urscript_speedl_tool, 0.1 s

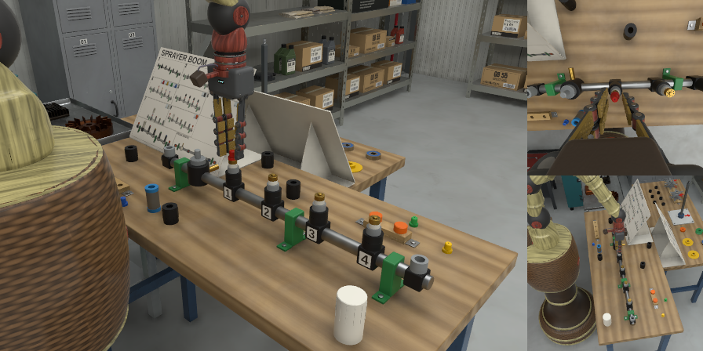R -67 398 964, 0 100 0, 72 0 -70, 29. Base. Camera 558, 0 43 90, 100 0 0

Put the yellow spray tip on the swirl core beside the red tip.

speedl(in_tool([0.004, -0.001, -0.072, 0.00, 0.00, 0.00]), a=5)
rq_move(199)
set_base([0.000, 0.000, 0.00])
